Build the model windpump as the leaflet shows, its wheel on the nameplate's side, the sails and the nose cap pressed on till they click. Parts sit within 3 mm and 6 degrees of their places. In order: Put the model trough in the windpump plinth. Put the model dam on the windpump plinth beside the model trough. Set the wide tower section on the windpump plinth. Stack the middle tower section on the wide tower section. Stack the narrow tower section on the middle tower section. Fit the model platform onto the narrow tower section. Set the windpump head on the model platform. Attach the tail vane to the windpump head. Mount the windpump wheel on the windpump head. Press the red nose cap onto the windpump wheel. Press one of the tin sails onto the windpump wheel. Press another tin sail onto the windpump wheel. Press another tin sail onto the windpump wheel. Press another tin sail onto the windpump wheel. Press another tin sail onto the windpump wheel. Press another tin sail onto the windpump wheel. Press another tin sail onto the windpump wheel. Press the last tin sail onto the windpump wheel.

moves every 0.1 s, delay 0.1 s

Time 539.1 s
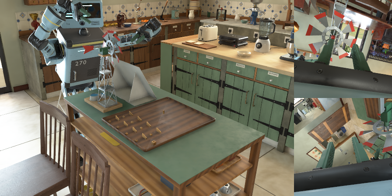C524 R413562681577538448490586549040e322600709 L475605712434543438571507430040e488616811

done
